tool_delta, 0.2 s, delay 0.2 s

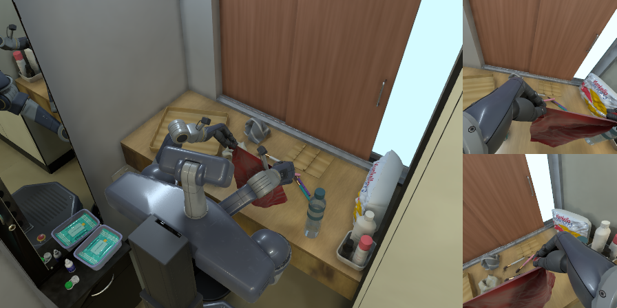R 152 1107 1017, -17 63 76, 98 0 22, 0, tips 16 43 126, 22 53 126, 5 49 126, -12 47 122, -28 49 110. L -6 1109 1133, 72 66 -22, -30 1 -95, 0, tips 14 -40 125, 20 -51 126, 3 -48 126, -13 -47 122, -28 -49 110. Base. Camera 2235, -1 72 70, 100 1 0

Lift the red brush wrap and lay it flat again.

R493499498501499500500t502527488i498484494m500491495r500501500l500501499 L500500500498499500500t503475490i500515494m501508496r500500500l500500500 B500500500
